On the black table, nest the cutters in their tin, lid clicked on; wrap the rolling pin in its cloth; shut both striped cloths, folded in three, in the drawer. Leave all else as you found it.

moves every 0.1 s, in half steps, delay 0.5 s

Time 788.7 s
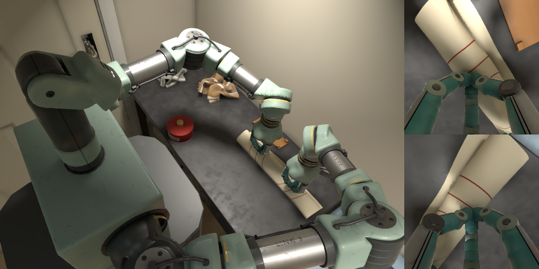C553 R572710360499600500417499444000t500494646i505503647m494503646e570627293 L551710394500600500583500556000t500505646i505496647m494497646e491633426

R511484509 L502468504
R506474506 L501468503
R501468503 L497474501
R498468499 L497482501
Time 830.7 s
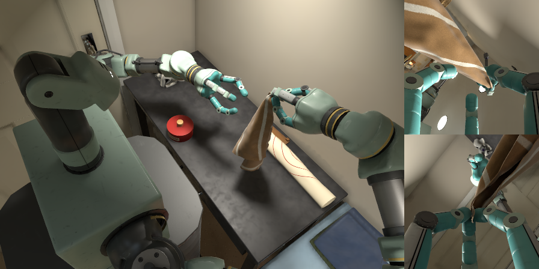C553 R541622370452539579420519442000t500491644i506505643m494499641e569620256 L523655398570492429569482570046t500531646i527484646m473484647e413671449

R501484496520478458500
R502484494521478457500
R502484494520478456500
R501484496520478456500
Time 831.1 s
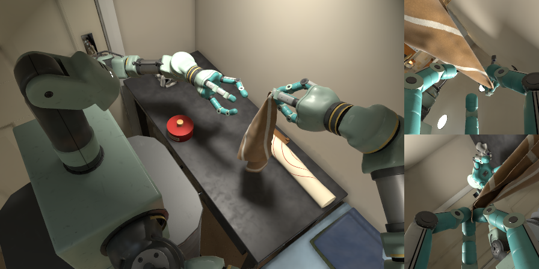C553 R542620369452541578435542437000t500491644i506505643m494499641e569618257 L524656398569491429570482570046t500531646i527484646m473484647e413671448

R501484496520478456500
R499484494519478457500
R499484494519478457500
R500484493519478457500
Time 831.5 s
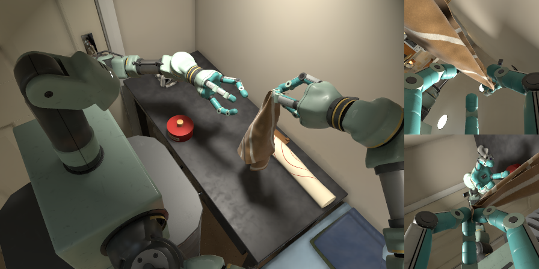C553 R542618369452544576457563436000t500491644i506505643m494499641e569617258 L524656398569491429570482570046t500531646i527484646m473484647e413671448

R502484494521478457500
R502484494521478457500
R501484496521476457500
R501484496520478456500
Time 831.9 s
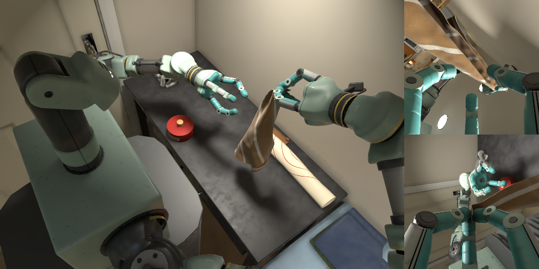C553 R543616368454547575481577440000t500491644i506506643m494499641e569616259 L524656398569491429569482570046t500531646i527484646m473484647e413671449

R501484496519478457500
R499484494519478457500
R500484493519478457500
R500484493520478456500
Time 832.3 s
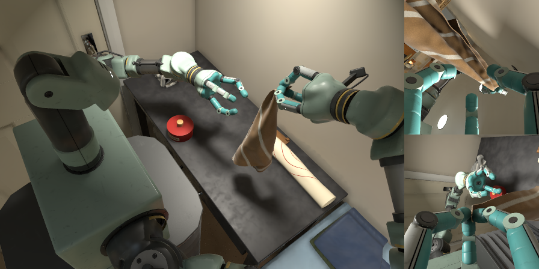C553 R543614368457550575506585447000t500491644i506506643m494499641e569615259 L524656398569491429569482570046t500531646i527484646m473484647e413671449

R500484493520478456500
R501484496520476456500
R499484494520478458500
R501486496519478460500
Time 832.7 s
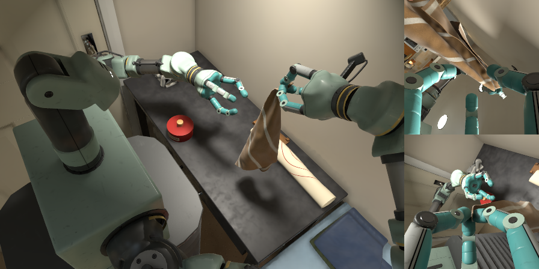C553 R544613367459551575528586457000t500491644i506506643m494499641e569614260 L524656398569491429569482570046t500531646i527484646m473484647e413671449

R501488496517480463500
R501490496513484470500
R499490494510490478500e498492499
R498494496506494487500e498494499
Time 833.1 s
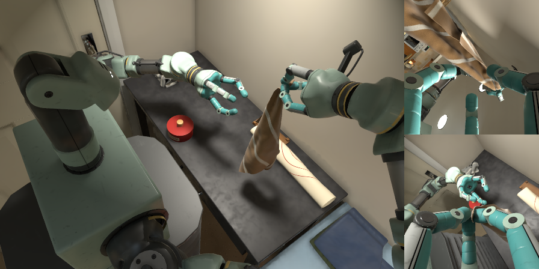C553 R544610366462553576554579472000t500491644i506506643m494499641e568613260 L524656398569491429569482570046t500531646i527484646m473484647e413671449

hold
hold
hold
hold
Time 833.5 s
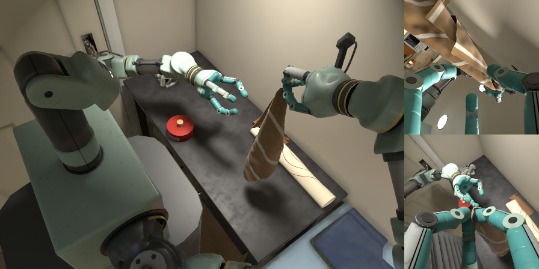C553 R544609366464553577570570484000t500491644i505506643m494499641e568612260 L524656398569491429569482570046t500531646i527484646m473484647e413671449

hold
hold
hold
Ri482487486
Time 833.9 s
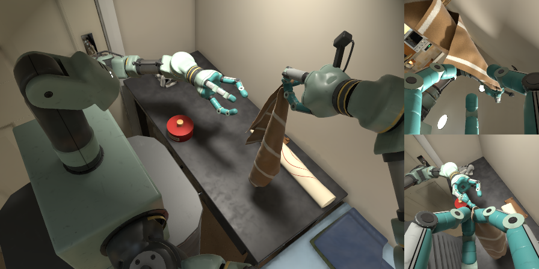C553 R544608366465553577575565489000t500491644i505506643m494499641e568611259 L524656398569491429570482570046t500531646i527484646m473484647e413671448

hold
hold
hold
hold
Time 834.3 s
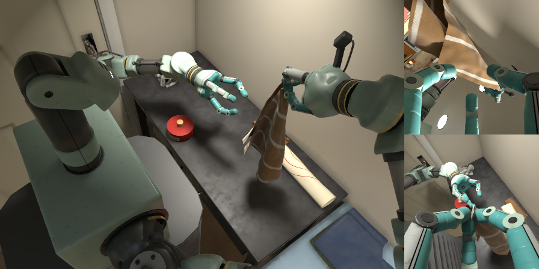C553 R544608366465553577575565489000t500491644i505506643m494499641e568611259 L524656398569491429569482570046t500531646i527484646m473484647e413671449

hold
hold
hold
hold
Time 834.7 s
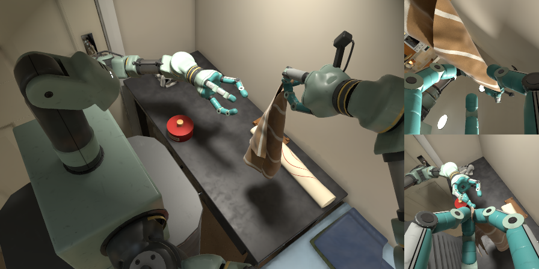C553 R544608366465553577575565489000t500491644i505506643m494499641e568611259 L524656398569491429569482570046t500531646i527484646m473484647e413671449

hold
hold
hold
hold
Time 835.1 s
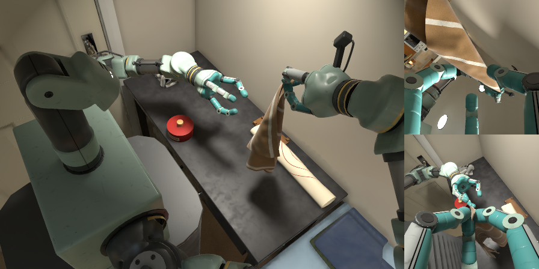C553 R544608366465553577575565489000t500491644i505506643m494499641e568611259 L524656398569491429569482570046t500531646i527484646m473484647e413671449

hold
hold
hold
hold
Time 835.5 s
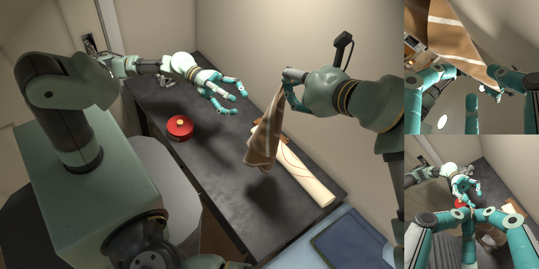C553 R544608366465553577575565489000t500491644i505506643m494499641e568611259 L524656398569491429569482570046t500531646i527484646m473484647e413671449

hold
hold
hold
hold
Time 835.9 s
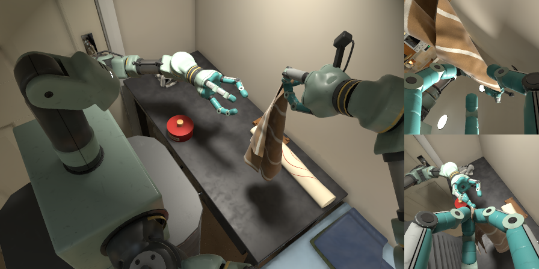C553 R544608366465553577575565489000t500491644i505506643m494499641e568611259 L524656398569491429569482570046t500531646i527484646m473484647e413671449

hold
hold
hold
hold
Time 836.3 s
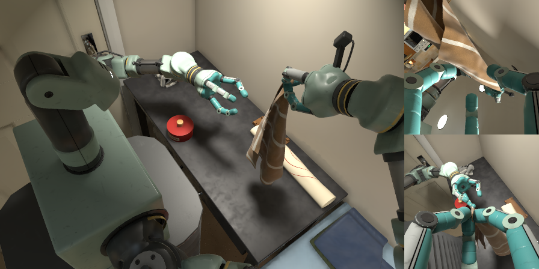C553 R544608366465553577575565489000t500491644i505506643m494499641e568611259 L524656398569491429569482570046t500531646i527484646m473484647e413671449

hold
hold
hold
hold
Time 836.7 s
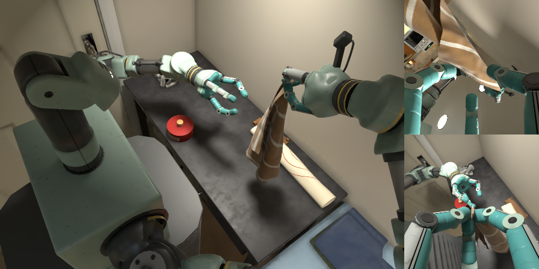C553 R544608366465553577575565489000t500491644i505506643m494499641e568611259 L524656398569491429569482570046t500531646i527484646m473484647e413671449

hold
hold
hold
hold
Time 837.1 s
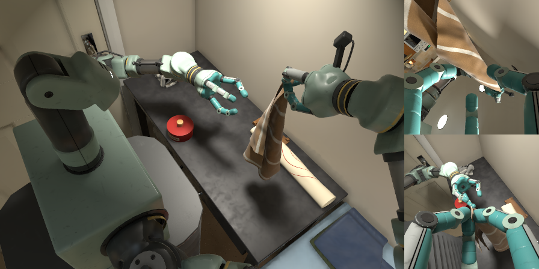C553 R544608366465553577575565489000t500491644i505506643m494499641e568611259 L524656398569491429569482570046t500531646i527484646m473484647e413671449

hold
hold
hold
hold
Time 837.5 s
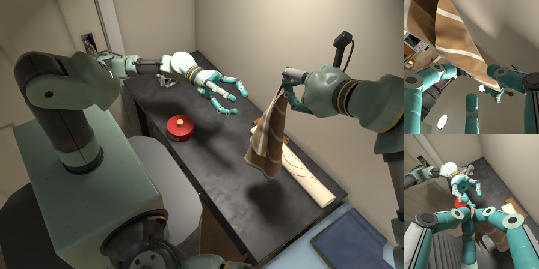C553 R544608366465553577575565489000t500491644i505506643m494499641e568611259 L524656398569491429569482570046t500531646i527484646m473484647e413671449

hold
hold
hold
hold
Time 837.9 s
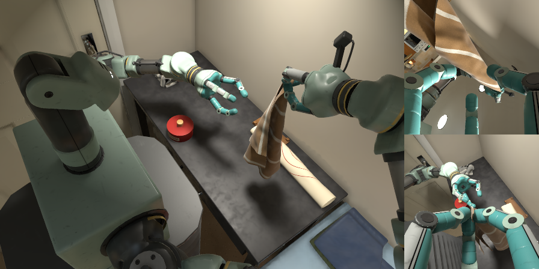C553 R544608366465553577575565489000t500491644i505506643m494499641e568611259 L524656398569491429569482570046t500531646i527484646m473484647e413671449

hold
hold
hold
hold
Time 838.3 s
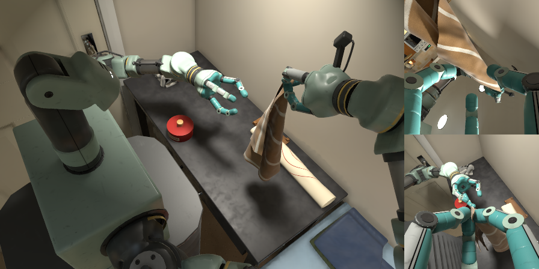C553 R544608366465553577575565489000t500491644i505506643m494499641e568611259 L524656398569491429569482570046t500531646i527484646m473484647e413671449

hold
hold
hold
hold
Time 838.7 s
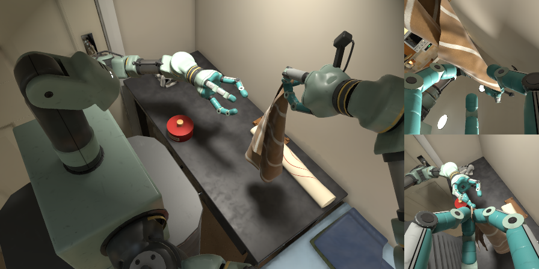C553 R544608366465553577575565489000t500491644i505506643m494499641e568611259 L524656398569491429569482570046t500531646i527484646m473484647e413671449

hold
hold
hold
hold
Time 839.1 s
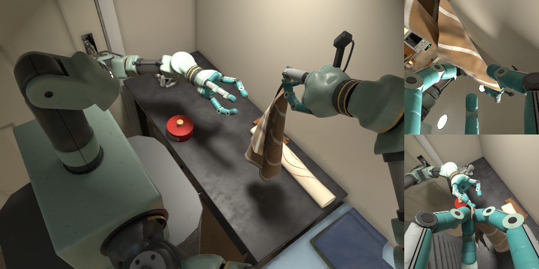C553 R544608366465553577575565489000t500491644i505506643m494499641e568611259 L524656398569491429569482570046t500531646i527484646m473484647e413671449

hold
hold
hold
hold
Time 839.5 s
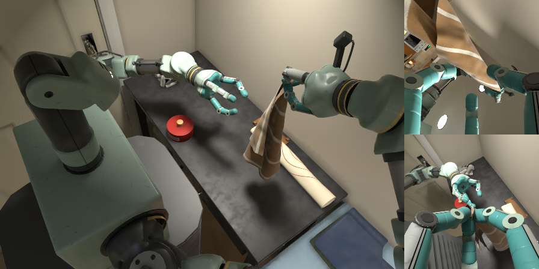C553 R544608366465553577575565489000t500491644i505506643m494499641e568611259 L524656398569491429569482570046t500531646i527484646m473484647e413671449

hold
hold
hold
hold
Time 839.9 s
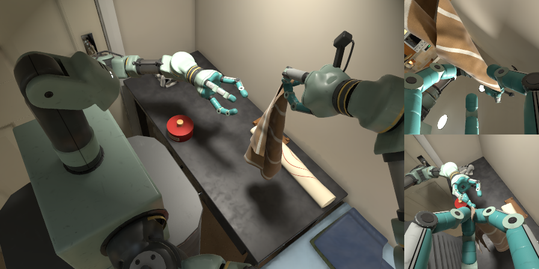C553 R544608366465553577575565489000t500491644i505506643m494499641e568611259 L524656398569491429569482570046t500531646i527484646m473484647e413671449

hold
hold
hold
hold
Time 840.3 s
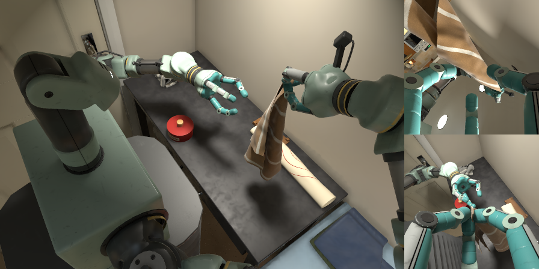C553 R544608366465553577575565489000t500491644i505506643m494499641e568611259 L524656398569491429569482570046t500531646i527484646m473484647e413671449

hold
hold
hold
hold
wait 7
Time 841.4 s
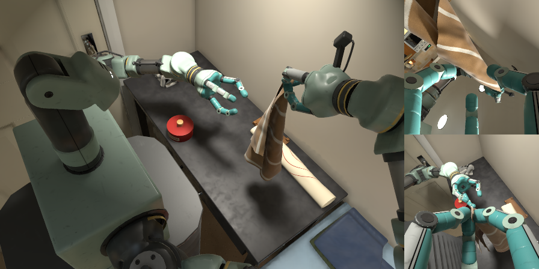C553 R544608366465553577575565489000t500491644i505506643m494499641e568611259 L524656398569491429569482570046t500531646i527484646m473484647e413671449

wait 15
R498496499499504502500
R499496497496508502500 L498498496498498499500
R501496498491514503500 L499500494497496501500
R501498498487522506500 L497500493497494501500
R501498498483528508500 L497500493497494501500
R501496498480532508500 L497502493498494499500t500499500i499501500m502501500
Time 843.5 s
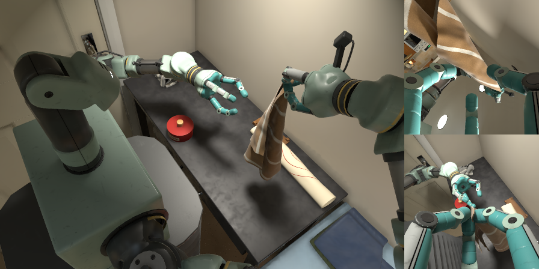C553 R544608366465553577575565489000t500491644i505506643m494499641e568611259 L524656398569491429569482570046t500531646i527484646m473484647e413671449

R503496499480534508500 L497502493498492499500m501500500
R503496499480534508500 L497502493498492499500
R504496501480534508500 L497502493496492499500
R503496499480534508500 L498502492496492499500t500501500
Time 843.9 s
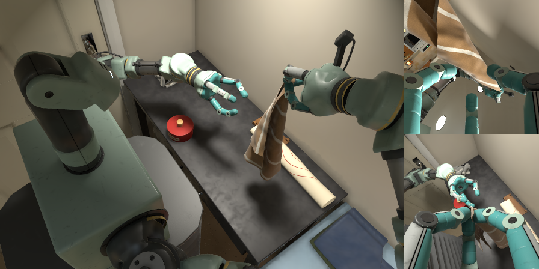C553 R545608366470556577572566480000t500491644i505506643m494499641e568609259 L524656398571491430568483571046t500531646i527484646m473484647e413672448

R503496499477534509500 L498504492496492499500
R503496499478534507500 L498504492498492499500t500500501
R504496501477536509500 L498502492498492499500t500499500
R504496501480536508500 L497502493498492499500
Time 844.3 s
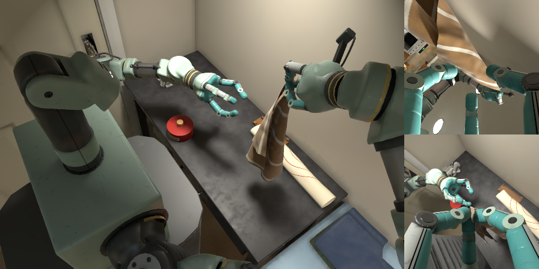C553 R546608366480563575564566461000t500491644i505506643m494499641e566604259 L524657397573490433565484574044t500530646i526485646m474485647e412672448

R504496501479536510500 L497502493497492501500
R503496499480534508500 L497502493497492501500
R503498499477534509500 L497502491497492501500
R504498501478534507500 L497504491497492498500
